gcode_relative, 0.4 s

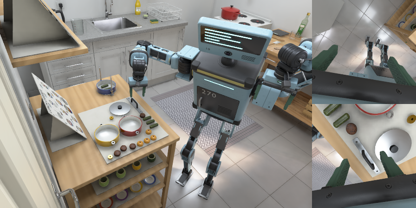R 317 -439 149, 2 -3 -100, 73 -68 3, 68. L 341 265 435, 0 0 -100, 0 -100 0, 110. Base. Camera 1240 226 970, -69 -39 -62, -53 84 6

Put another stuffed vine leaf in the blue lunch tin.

T1 G91 G1 X17.4 Y74.8 Z-45.8 A0.9 B1.1 C13.9 S67.5
